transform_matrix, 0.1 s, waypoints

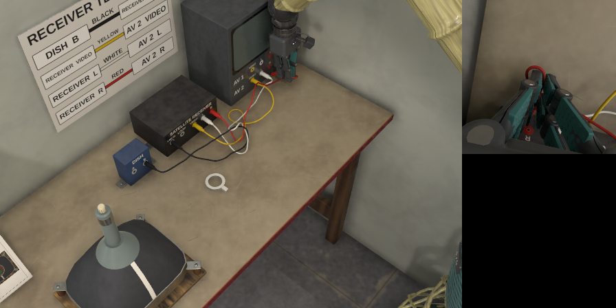R 666 -575 47, -7 3 -100, 44 90 0, 6. Base. Camera 465 620 1119, 20 -61 -77, -96 -27 -3
matrix: -0.897 0.435 -0.074 0.666 0.434 0.900 0.031 -0.575 0.080 -0.004 -0.997 0.047; gripper: 0.006
base: 0.000 0.000 0.000

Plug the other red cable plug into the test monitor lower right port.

matrix: -0.897 0.437 -0.061 0.668 0.436 0.900 0.031 -0.574 0.069 0.001 -0.998 0.047; gripper: 0.000
